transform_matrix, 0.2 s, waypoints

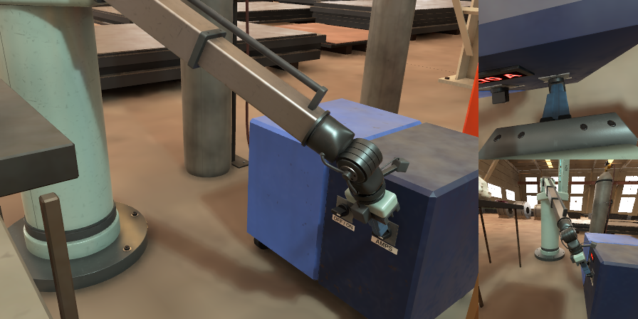R 315 905 352, -36 35 -86, 70 71 -1, 0. Camera 1179 704 864, -91 -12 -39, -13 99 2
matrix: -0.614 0.701 -0.362 0.315 0.609 0.713 0.348 0.905 0.502 -0.007 -0.865 0.352; gripper: 0.000

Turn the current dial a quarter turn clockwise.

matrix: -0.612 0.708 -0.353 0.320 0.612 0.707 0.356 0.904 0.501 0.002 -0.865 0.358; gripper: 0.040
